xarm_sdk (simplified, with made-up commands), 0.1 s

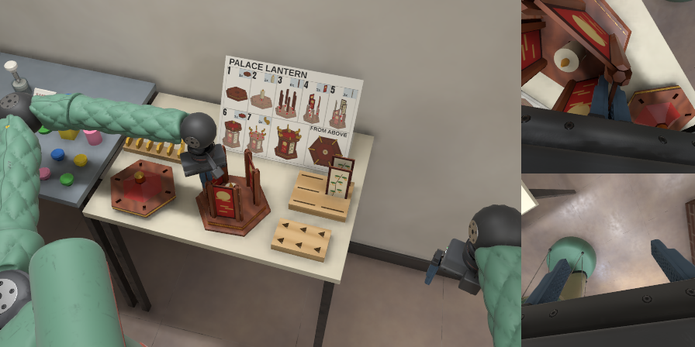R 510 -537 340, 0 0 -100, 0 -100 0, 110. L 617 136 139, 1 1 -100, -74 67 0, 3. Base. Camera -48 -439 1236, 54 33 -78, 50 -87 -2
right.set_servo_cartesian([510.0, -537.3, 339.7, -179.9, 0.1, 0.0])
right.set_gripper_position(850)
left.set_servo_cartesian([616.7, 136.1, 139.1, 179.9, 0.9, -131.9])
left.set_gripper_position(23)
base.move(0.0, 0.0, 0.0)

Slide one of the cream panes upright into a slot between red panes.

right.set_servo_cartesian([509.7, -537.2, 339.9, -179.9, 0.1, 0.0])
left.set_servo_cartesian([616.7, 136.5, 136.7, 179.8, 1.0, -131.8])
left.set_gripper_position(0)
base.move(0.0, 0.1, 0.0)
